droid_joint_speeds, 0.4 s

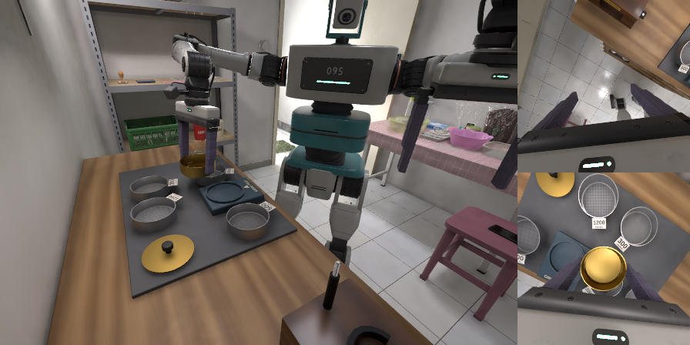R joints 116 62 -117 112 -87 79 -117, 451 -316 94, 12 -4 -99, -28 -96 0, 100. L joints 115 41 -101 85 -72 98 -137, 505 246 212, 0 0 -100, 0 -100 0, 128. Torso joints 349. Base. Camera 955 74 384, -83 -32 -46, -37 93 2

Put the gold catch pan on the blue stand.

[-0.14, -0.62, 0.03, -0.11, 0.05, -0.18, 0.48, 0.29, 0.00, 0.00, 0.00, 0.00, 0.00, 0.00, 0.00, 0.00, 0.001, 0.000, 0.000, 0.000]
